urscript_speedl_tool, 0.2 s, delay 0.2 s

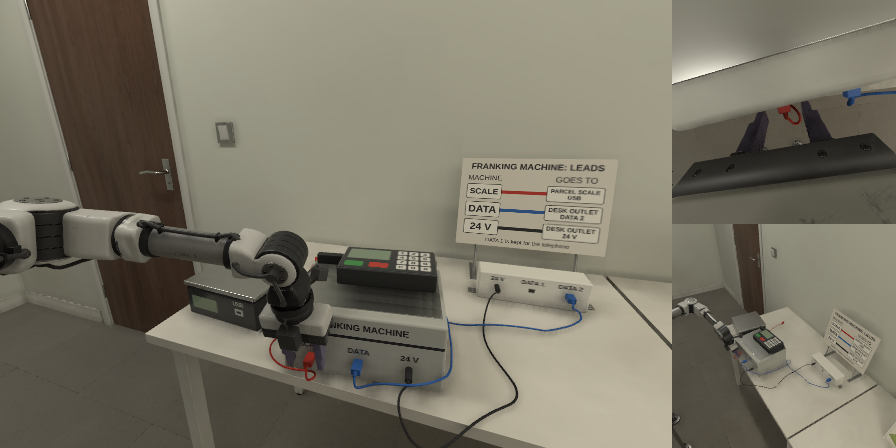R -65 400 472, 8 97 21, 96 -2 -27, 47. Base. Camera 455, -1 30 96, 100 2 0

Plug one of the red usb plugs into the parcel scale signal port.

speedl(in_tool([0.002, 0.001, 0.002, 0.01, -0.02, 0.01]), a=5)
rq_move(147)
set_base([0.000, 0.000, 0.00])
